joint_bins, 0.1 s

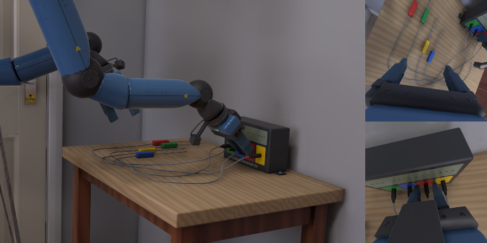R joints 2 16 73 1 -43 -2, 691 -238 58, 72 -2 -70, -2 -100 0, 34. L joints -25 -6 118 2 -85 -139, 452 34 123, 41 -22 -88, 20 -92 33, 94. Torso joints 794. Base. Camera -309 -1465 384, 54 83 -16, 84 -54 5

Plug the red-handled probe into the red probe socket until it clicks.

128 123 140 128 121 128 199 128 128 128 128 128 128 255 128 128 128 128
